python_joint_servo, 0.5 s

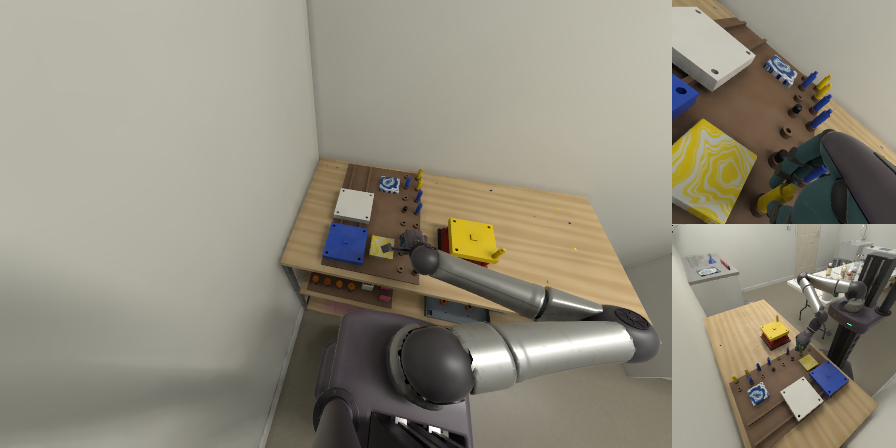R joints 70 91 68 137 29 -66 -95, 438 0 58, 11 0 -99, 99 -1 11, 10, tips 15 34 124, 24 58 125, 6 59 125, -10 40 61, -21 40 55. Torso joints 727. Base. Camera 10 167 800, 54 12 -83, 21 -98 0
arm.servo_j([1.226, 1.584, 1.192, 2.386, 0.500, -1.147, -1.661])
arm.gripper.move(0.010)
arm.move_thumb(0.015, 0.034, 0.124)
arm.move_index(0.024, 0.058, 0.125)
arm.move_middle(0.006, 0.059, 0.125)
arm.move_ring(-0.010, 0.040, 0.061)
arm.move_little(-0.021, 0.040, 0.055)
torso.move(0.727)
base.move(0.000, 0.000, 0.000)

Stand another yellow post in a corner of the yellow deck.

arm.servo_j([1.318, 1.444, 1.366, 2.380, 0.750, -1.078, -1.763])
arm.gripper.move(0.000)
arm.move_thumb(0.016, 0.044, 0.121)
arm.move_index(0.023, 0.053, 0.124)
arm.move_middle(0.006, 0.054, 0.123)
arm.move_ring(-0.010, 0.041, 0.057)
arm.move_little(-0.021, 0.041, 0.052)
